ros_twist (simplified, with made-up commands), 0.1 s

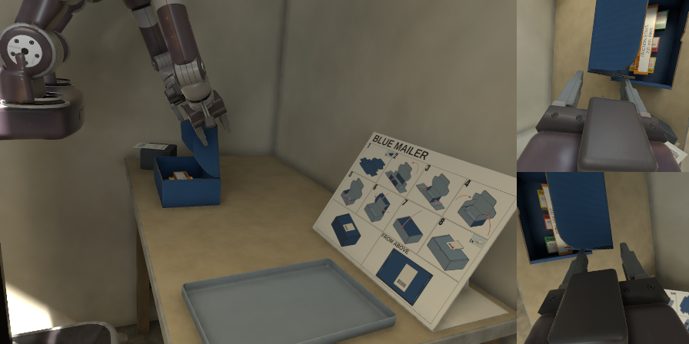R 482 -123 1016, 45 47 -76, 87 -3 49, 61. L 489 141 1015, 38 -53 -76, -87 7 -49, 70. Base. Camera 168 -1147 1235, 39 87 -29, 92 -38 8

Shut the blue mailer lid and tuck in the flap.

right_twist: {linear: {x: -0.029, y: 0.038, z: -0.001}, angular: {x: -0.54, y: -0.56, z: 0.95}}
right_gripper: {position: 0.049}
left_twist: {linear: {x: -0.026, y: -0.032, z: -0.018}, angular: {x: 0.49, y: -0.67, z: -1.04}}
left_gripper: {position: 0.048}
cmd_vel: {linear: {x: 0.000, y: 0.000}, angular: {z: 0.00}}
